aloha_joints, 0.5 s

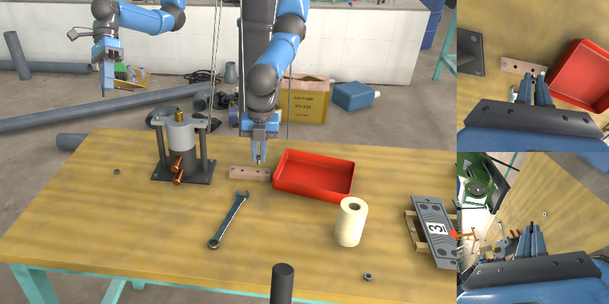R joints 3 9 105 22 -79 -160, 609 -162 225, 58 34 -74, -18 -84 -52, 5. L joints 7 19 75 0 -94 13, 549 270 74, 0 0 -100, -33 94 0, 12. Torso joints 831. Base. Camera 1307 555 662, -73 -36 -58, -43 90 -2
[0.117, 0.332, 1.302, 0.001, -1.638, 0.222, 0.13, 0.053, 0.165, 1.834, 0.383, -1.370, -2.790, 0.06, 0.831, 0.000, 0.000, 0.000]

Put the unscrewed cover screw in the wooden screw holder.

[0.115, 0.333, 1.246, -0.002, -1.578, -0.002, 0.00, 0.054, 0.165, 1.834, 0.384, -1.370, -2.791, 0.00, 0.831, 0.000, 0.000, 0.000]
